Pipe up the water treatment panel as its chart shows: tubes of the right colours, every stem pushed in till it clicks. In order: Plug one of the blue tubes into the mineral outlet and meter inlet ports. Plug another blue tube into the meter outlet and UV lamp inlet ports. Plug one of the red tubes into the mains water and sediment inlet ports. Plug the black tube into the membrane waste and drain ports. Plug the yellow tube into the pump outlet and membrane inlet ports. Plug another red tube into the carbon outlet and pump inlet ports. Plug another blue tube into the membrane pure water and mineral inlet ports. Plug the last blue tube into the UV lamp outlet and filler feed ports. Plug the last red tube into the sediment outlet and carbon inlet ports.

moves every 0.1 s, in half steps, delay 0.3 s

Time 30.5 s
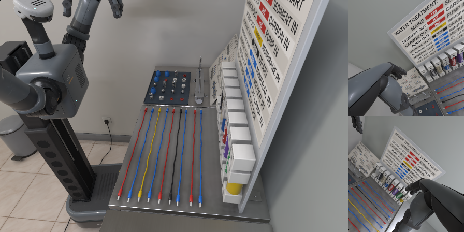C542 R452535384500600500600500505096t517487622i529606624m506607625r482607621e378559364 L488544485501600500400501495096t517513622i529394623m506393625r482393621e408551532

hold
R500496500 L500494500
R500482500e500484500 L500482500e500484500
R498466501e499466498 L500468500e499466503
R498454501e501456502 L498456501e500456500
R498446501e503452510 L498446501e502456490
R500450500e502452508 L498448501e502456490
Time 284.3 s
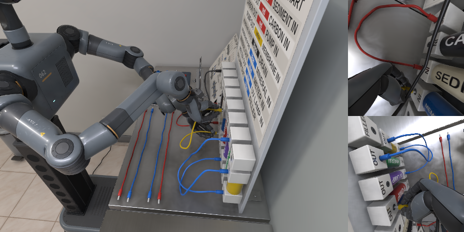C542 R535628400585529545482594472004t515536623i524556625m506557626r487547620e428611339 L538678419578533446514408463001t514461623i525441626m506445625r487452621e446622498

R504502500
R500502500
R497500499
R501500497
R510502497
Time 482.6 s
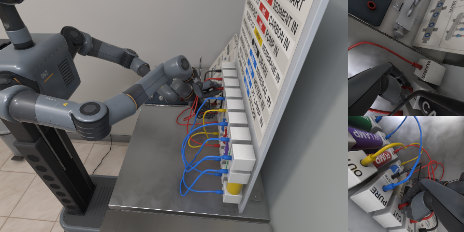C542 R543629436593515532483598506002t513539623i525559626m506555625r488545619e440600359 L545677454587526458509407463001t515459622i525439626m506444625r487450621e434632515

R489500497t501487501i501508499m500509499r499512499 L495498503i501493499m500489500r499492499
R479498490t500495500i500503500m500506500r499510499 L489496508i500498499m500493500r500495500
R467498481499498498500t500499500m500503500r499508500 L477494516t500503500m500498500r500499500
R457496466500494496500t500501500 L468488530500502500500i500501500m500501500
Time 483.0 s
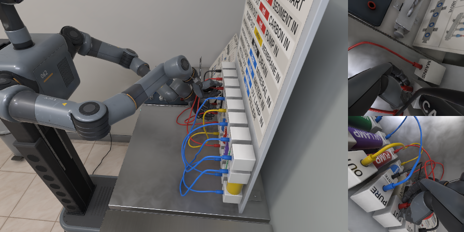C542 R542628436593514533483598506021t517528623i525567625m506564625r486565621e440600359 L544677454587525458509407463022t517472623i525432625m506435624r486433621e434632515

R452498455500492496500r500500501 L462482540500506500500t500501500r500501500
R454498459501492497500r500496501 L461482543500506500500
R457500469501492497500m500500501r500495500 L465486541500506500500t500499500
R443502485500494496500 L460490532
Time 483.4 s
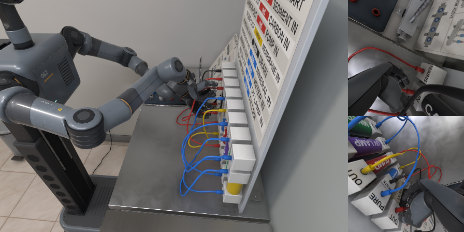C542 R536628431593513535484599505030t517523624i526570625m506570624r485575620e437601351 L540676458587525457509407463032t517478623i526430624m506430624r485430621e431632521

R421504496500494496500 L448496521499504503500
R401502504 L426500514t501499500
R389498508 L407500512500502500500t501499501e441496547
R387496512 L397500511e435496545
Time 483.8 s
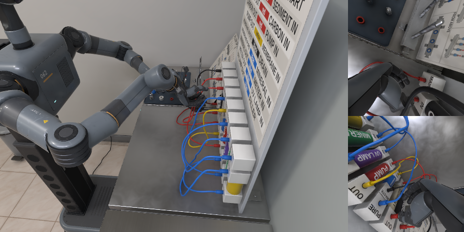C542 R524628425591511540487599504029t517524624i526570625m506570625r485571621e430602338 L531672466585525454507407463031t517478623i526431624m506430624r485430621e424628533

R389498513501502502500 L396500509t500499500e436492542
R403506508503506510500 L399500510e439486539
R418514502506514520500 L406498510499498503500e444480536
R438522498509526534500 L425490512495490512500e462476527
